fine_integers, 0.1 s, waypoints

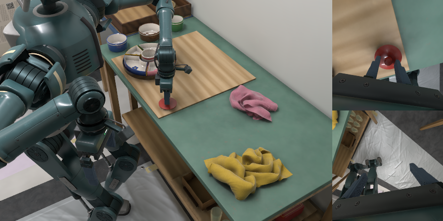R 304 -372 328, 0 0 -100, 0 -100 0, 110. L 323 202 44, -1 0 -100, 17 -99 0, 36. Base. Camera 598 -861 994, -19 71 -68, 97 23 -3
30409,-37222,32810,31413,2,1,11000,32270,20155,4444,31273,2640,-112,3637,0,0,0

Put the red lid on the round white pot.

30405,-37219,32813,31412,3,1,11000,32284,20138,3736,31261,2571,26,3637,-13,-8,0
